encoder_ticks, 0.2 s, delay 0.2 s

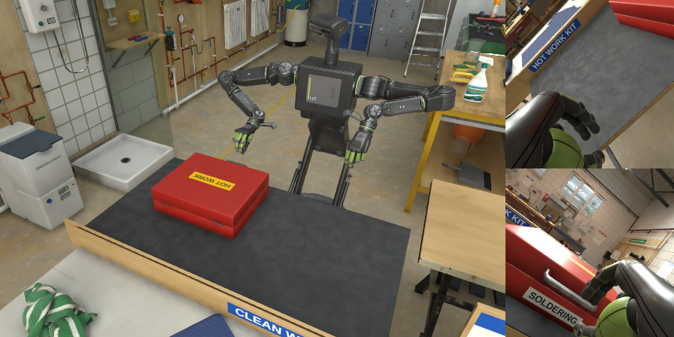R joints 55 74 -96 134 -32 -66 107, 452 -263 114, 66 -1 -75, 75 -1 66, 30, tips 15 25 124, 23 69 125, 6 70 125, -10 40 66, -22 39 59. L joints 119 70 -120 131 63 -59 60, 429 245 183, 1 1 -100, -99 16 -1, 21, tips 15 -29 124, 24 -65 125, 6 -64 125, -10 -40 66, -22 -39 60. Torso joints 409. Base. Camera 1739 438 996, -74 -37 -56, -45 89 1
2670,2893,958,3578,1683,1303,3266,30,15,25,124,23,69,125,6,70,125,-10,40,66,-22,39,59,3400,2843,682,3536,2767,1372,2727,21,15,-29,124,24,-65,125,6,-64,125,-10,-40,66,-22,-39,60,409,0,0,2048

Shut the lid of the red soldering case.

2705,2946,974,3637,1838,1334,3190,30,15,25,124,23,69,125,6,70,125,-10,40,65,-22,39,60,3400,2843,682,3536,2767,1372,2727,21,15,-30,124,24,-65,125,6,-64,125,-10,-40,66,-21,-39,60,409,0,0,2048
